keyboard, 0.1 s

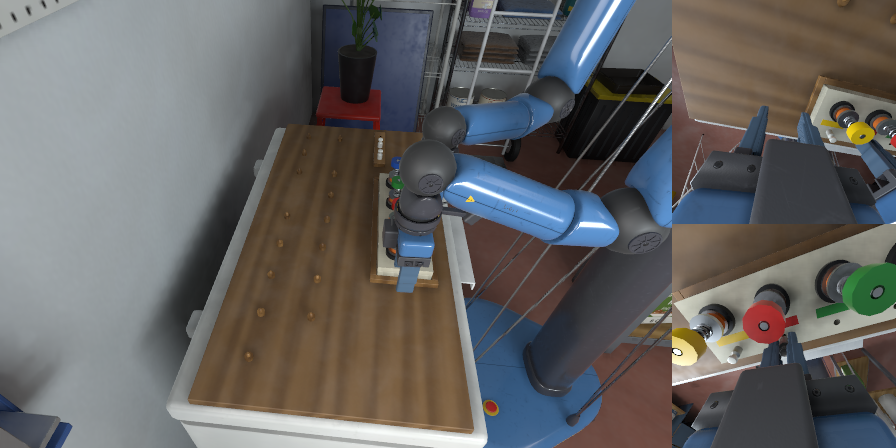R 200 575 625, 0 100 0, 21 0 98, 13. L 131 531 440, 0 100 0, 5 0 100, 44. Base. Camera 654, 2 69 73, 100 -2 0

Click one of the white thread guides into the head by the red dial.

R> f1 x13
